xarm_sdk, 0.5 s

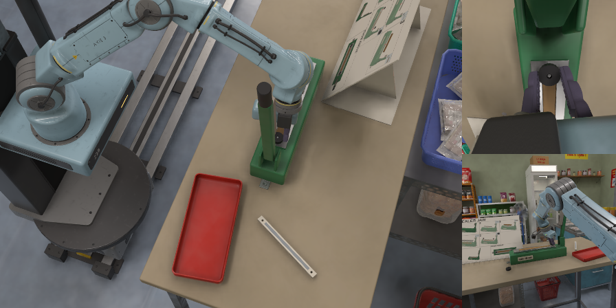R 673 76 94, 7 -33 -94, -99 -16 -1, 26. Base. Camera 823 -599 1329, -18 42 -89, 94 34 -3
arm.set_servo_cartesian([672.6, 75.8, 93.5, -179.4, -19.9, -80.9])
arm.set_gripper_position(311)
base.move(0.0, 0.0, 0.0)

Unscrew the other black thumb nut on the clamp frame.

arm.set_servo_cartesian([662.8, 85.7, 94.3, -179.7, -20.1, -19.5])
arm.set_gripper_position(243)
base.move(0.0, 0.1, 0.0)
